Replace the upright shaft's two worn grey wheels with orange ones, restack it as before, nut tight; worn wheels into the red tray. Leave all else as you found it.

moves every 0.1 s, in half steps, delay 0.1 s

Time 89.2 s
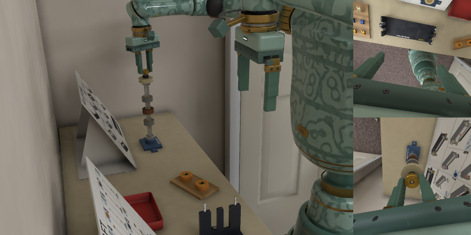C522 R466594599500600500435500424029e532545629 L533566433499600500477499597110e591529393

R502500499498390499500
R502500499499390498500
R502500499500390500500
R502500499498390499500
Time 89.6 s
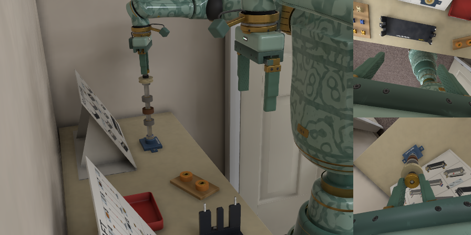C522 R466594599500600501521501402029e532548629 L533565433499600500477499597110e591529393

R502498499499390498500
R502498499499388498500
R502498499498388499500
R502498499498390499500
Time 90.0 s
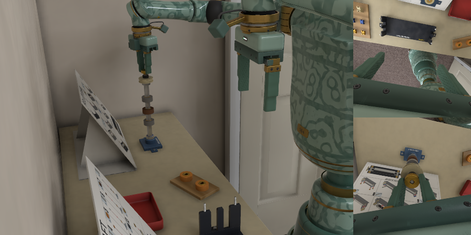C522 R466594599500600500585501447029e532552629 L533565434499600500477499597110e591529393

R502498499498390499500
R502498499499388498500e499508498
R502498499499390498500
R502498499499390498500
